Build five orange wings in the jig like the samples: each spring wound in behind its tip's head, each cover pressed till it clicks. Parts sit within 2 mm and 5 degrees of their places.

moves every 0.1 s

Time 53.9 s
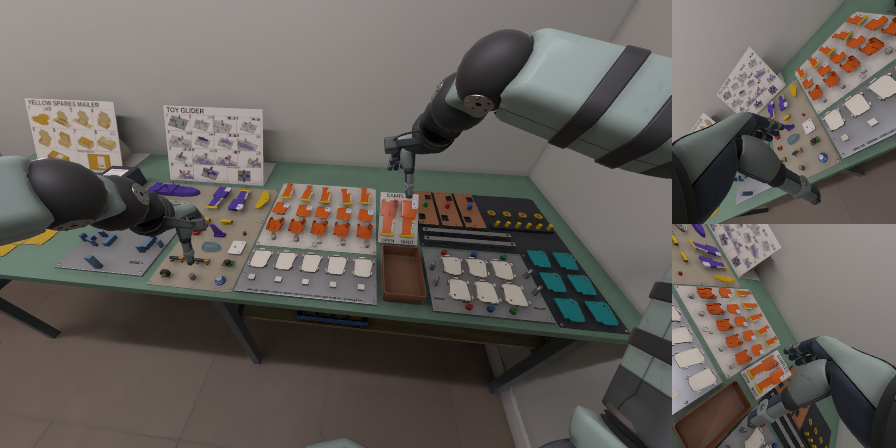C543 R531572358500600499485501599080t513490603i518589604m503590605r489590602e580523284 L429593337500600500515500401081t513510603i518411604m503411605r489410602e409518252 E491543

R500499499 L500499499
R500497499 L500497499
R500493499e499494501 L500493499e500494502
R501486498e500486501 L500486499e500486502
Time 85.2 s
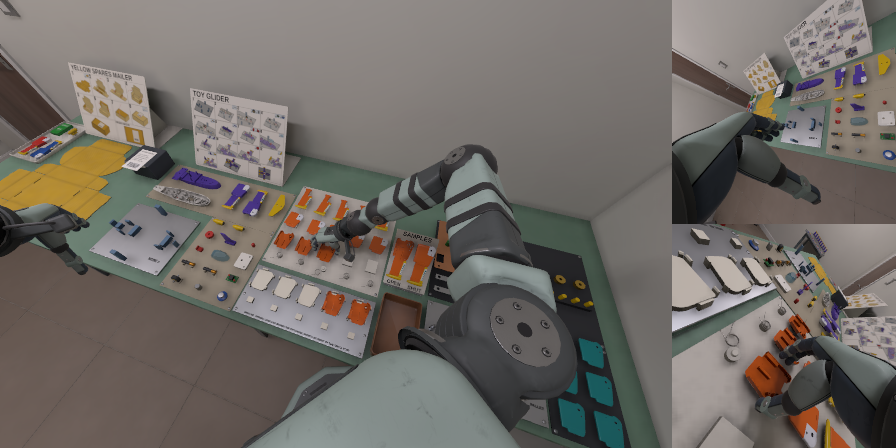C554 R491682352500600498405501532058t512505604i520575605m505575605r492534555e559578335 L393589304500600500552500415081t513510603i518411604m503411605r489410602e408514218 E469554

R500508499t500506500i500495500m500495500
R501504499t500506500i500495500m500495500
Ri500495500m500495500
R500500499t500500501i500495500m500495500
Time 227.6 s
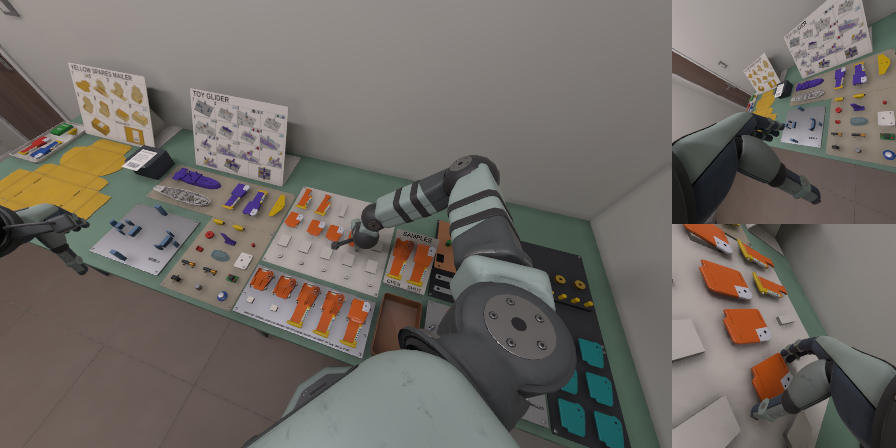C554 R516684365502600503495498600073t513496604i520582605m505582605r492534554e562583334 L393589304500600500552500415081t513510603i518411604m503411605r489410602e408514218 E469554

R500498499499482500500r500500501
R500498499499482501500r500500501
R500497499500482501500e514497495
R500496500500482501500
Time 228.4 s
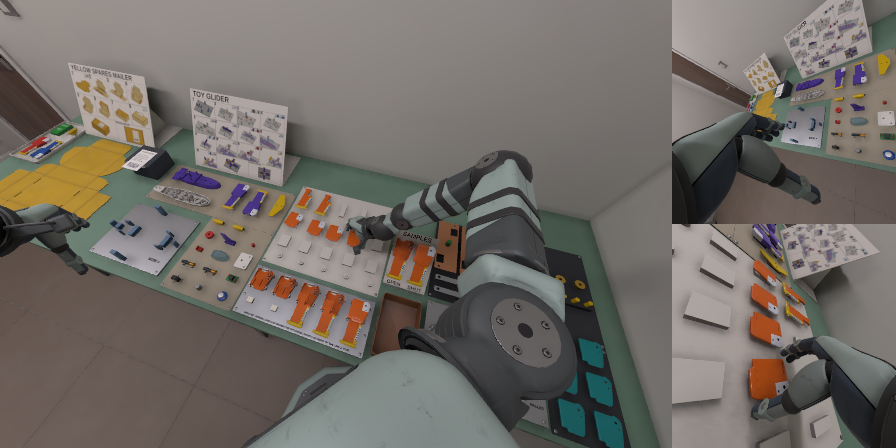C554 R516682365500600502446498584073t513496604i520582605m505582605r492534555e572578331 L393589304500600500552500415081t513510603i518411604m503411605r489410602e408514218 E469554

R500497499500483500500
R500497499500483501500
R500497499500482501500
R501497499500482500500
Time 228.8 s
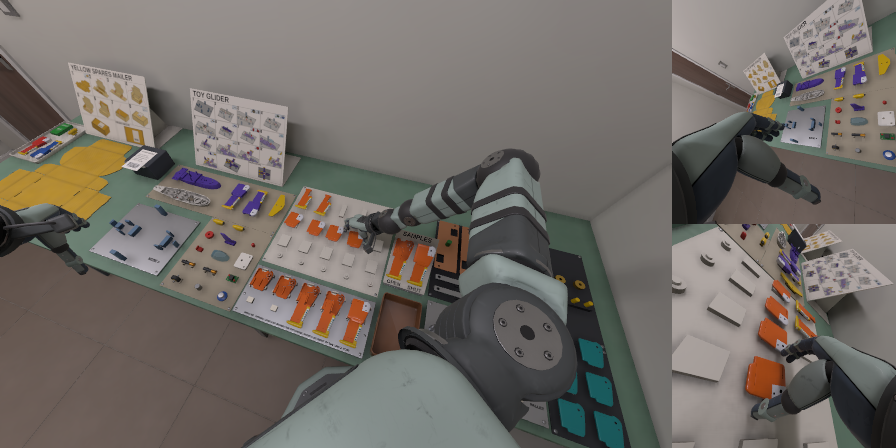C554 R516682366498600502429498570073t513496604i520582605m505582605r492534555e574576330 L393589304500600500552500415081t513510603i518411604m503411605r489410602e408514218 E469554

R501498499499483500500
R500497499499483500500
R500497499500483500500
R500497499500484501500
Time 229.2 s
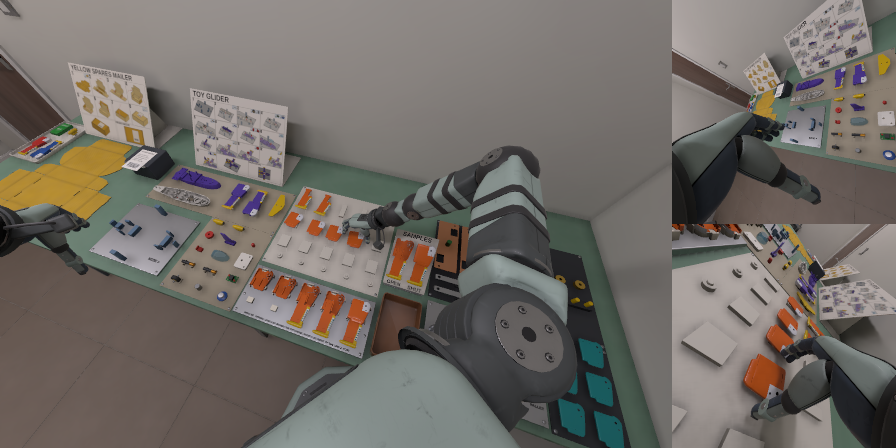C554 R517681366498600500412498548073t513496604i520582605m505582605r492534555e573575330 L393589304500600500552500415081t513510603i518411604m503411605r489410602e408514218 E469554

R500498499500485501500
R500498499500488500500
R500498499500491500500
R500498499500494500500
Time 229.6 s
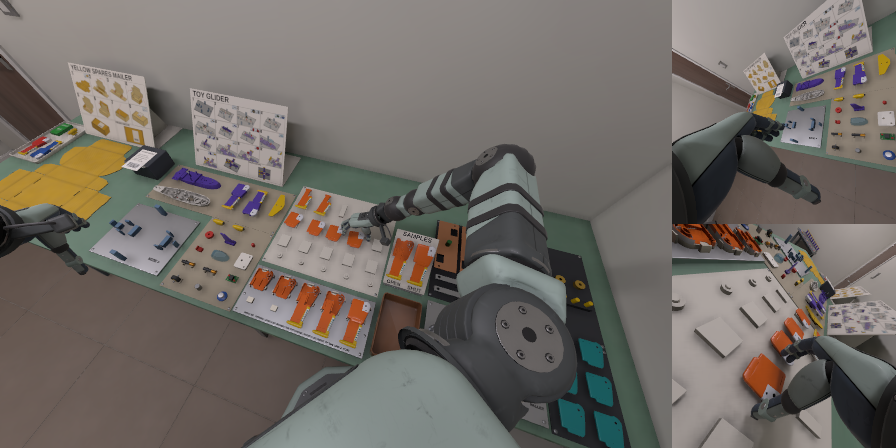C554 R517680366497600500406497533073t513496604i520582605m505582605r492534555e572575331 L393589304500600500552500415081t513510603i518411604m503411605r489410602e408514218 E469554

hold
R500499499500499500500
hold
hold
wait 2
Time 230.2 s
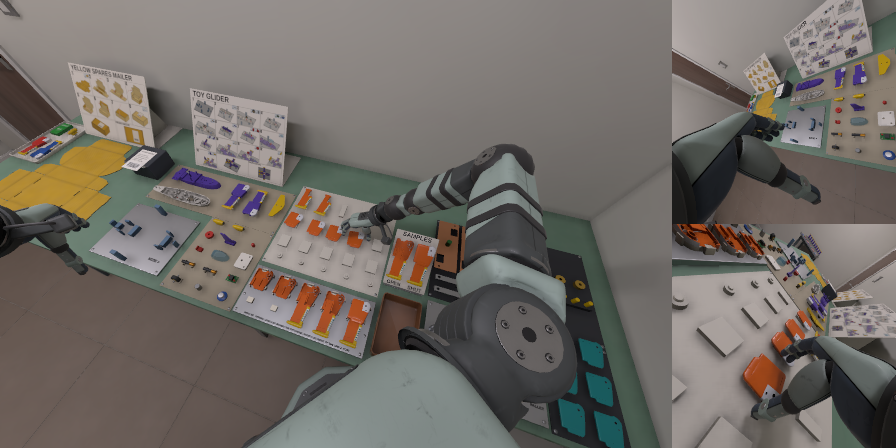C554 R517680366497600499405497531073t513496604i520582605m505582605r492534555e571575331 L393589304500600500552500415081t513510603i518411604m503411605r489410602e408514218 E469554

R499501499499497500500t500504500i500497500m500497500
R499502499499493501500t500504501i500498501m500498500r500500499
R498502499499492501500t500501500i500499500m500499500r500501500
R499502499499494500500t500501500r500501500
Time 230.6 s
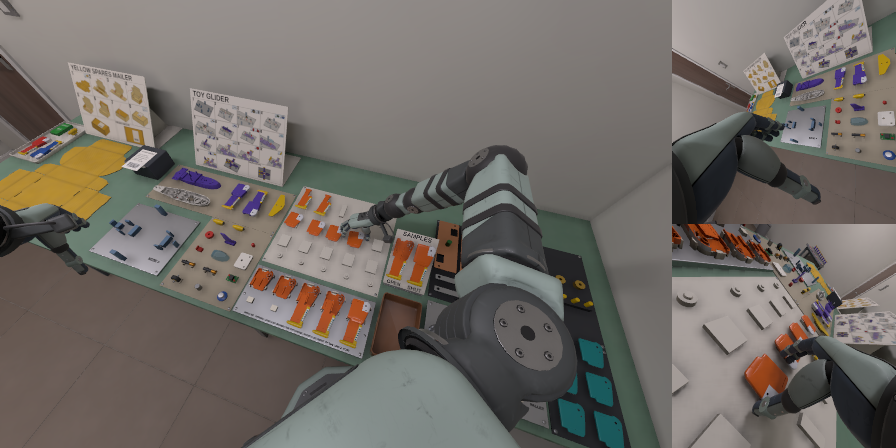C554 R516681366496600498403497523068t513499605i520580606m505580605r492534555e569576332 L393589304500600500552500415081t513510603i518411604m503411605r489410602e408514218 E469554

R499505499500497500500t500503500i500498500m500498500r500500499
R500509498t500500499i500500499m500499500r500499500
R500508498t500501500i500499500
R500504499t500499500r500500501
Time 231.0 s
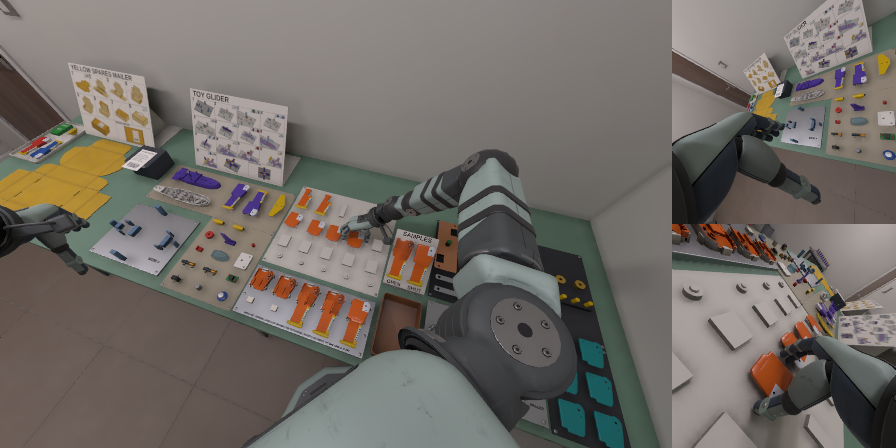C554 R516685365496600497402497522066t513500604i520579605m505579605r492533555e567579332 L393589304500600500552500415081t513510603i518411604m503411605r489410602e408514218 E469554

R500501500
R500500499
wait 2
Rt500503500i500497500m500497500
R500499499t500504500i500495500m500495500
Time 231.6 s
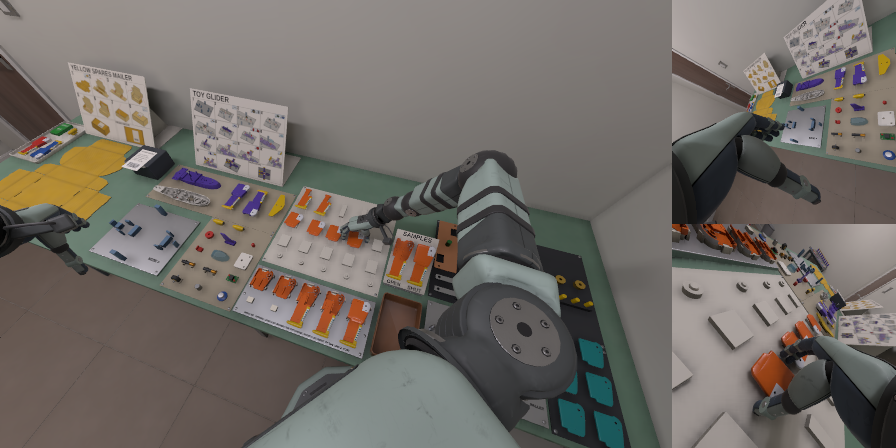C554 R516685365496600497402497522066t513500605i520579605m505579605r492534556e567579332 L393589304500600500552500415081t513510603i518411604m503411605r489410602e408514218 E469554

Rt500504500
Rt500504500i500495500m500495500
Rt500504500i500495500m500495500
Rt500504500i500495500m500495500
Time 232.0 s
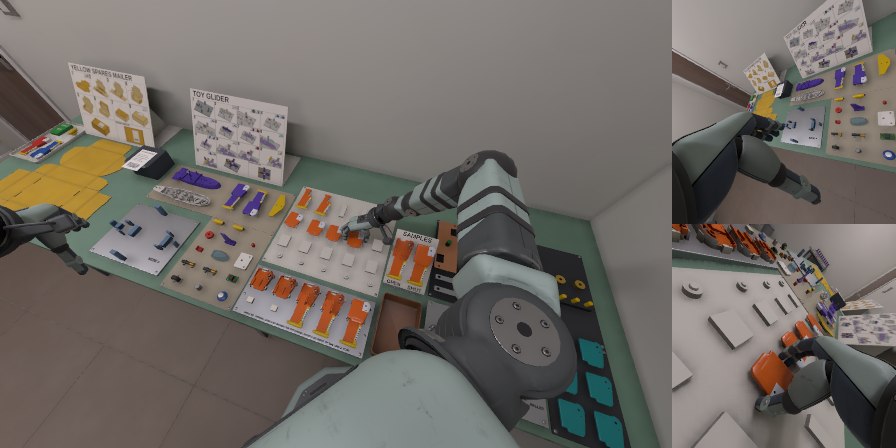C554 R516685366496600497402497522055t513505605i520572605m505573605r492534556e567579332 L393589304500600500552500415081t513510603i518411604m503411605r489410602e408514218 E469554

Rt500504500i500495500m500495500
Rt500504500i500495500m500495500
Rt500499500i500495500m500495500
Rt500503500i500499500m500499500
